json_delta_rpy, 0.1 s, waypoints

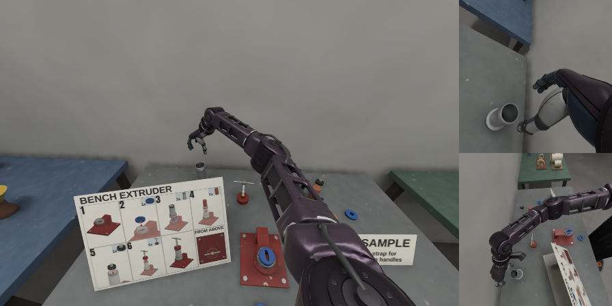R 668 -266 215, 0 0 -100, 90 43 0, 64, tips 12 1 104, 20 77 106, 6 78 105, -8 34 55, -18 33 50. Base. Camera 122 -53 617, 65 -47 -59, -58 -81 0

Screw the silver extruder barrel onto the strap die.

{"arm": {"position": {"x": 1.0, "y": 0.9, "z": -42.9}, "rotation": {"roll": -0.2, "pitch": -0.3, "yaw": 0.1}, "grip": 0.81, "thumb": {"thumb_x": 0.1, "thumb_y": 0.1, "thumb_z": 0.0}, "index": {"index_x": 0.9, "index_y": 0.2, "index_z": -0.1}, "middle": {"middle_x": 0.0, "middle_y": 0.4, "middle_z": -0.1}, "ring": {"ring_x": 0.0, "ring_y": 0.0, "ring_z": 0.1}, "little": {"little_x": 0.4, "little_y": -0.3, "little_z": -0.6}}, "base": {"forward": 0.9, "left": 0.2, "turn_left": 0.0}}
